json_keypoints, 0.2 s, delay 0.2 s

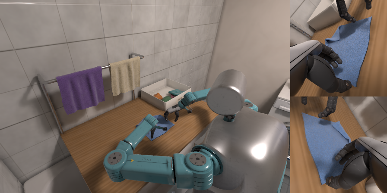R 502 -126 53, 2 2 -100, 79 61 2, 46, tips 15 16 125, 21 77 126, 4 77 126. L 503 77 53, 2 -1 -100, -74 67 -3, 46, tips 15 -16 124, 21 -77 125, 4 -77 125. Base. Camera 4 574 762, 64 -57 -51, -67 -74 -1
{"right": {"points": [499.5, -128.1, 172.5, 475.6, -146.1, 51.7, 527.6, -105.9, 53.3], "thumb": [14.9, 16.2, 124.6], "index": [21.3, 77.1, 125.8], "middle": [3.7, 76.8, 125.7]}, "left": {"points": [500.4, 78.8, 172.7, 478.8, 99.2, 51.9, 527.7, 54.8, 53.7], "thumb": [15.0, -16.1, 124.5], "index": [21.0, -77.1, 125.2], "middle": [3.7, -77.1, 125.4]}, "base": [0.0, 0.0, 0.000]}

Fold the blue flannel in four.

{"right": {"points": [507.8, -125.2, 158.4, 483.9, -143.2, 37.7, 536.0, -103.1, 39.3], "thumb": [15.1, 16.1, 124.8], "index": [21.3, 77.8, 125.6], "middle": [3.7, 76.7, 125.7]}, "left": {"points": [510.4, 73.4, 158.8, 490.4, 92.4, 38.0, 536.0, 50.9, 39.7], "thumb": [15.0, -18.7, 124.5], "index": [21.0, -75.1, 125.2], "middle": [3.7, -75.6, 125.4]}, "base": [0.0, -0.2, 0.000]}
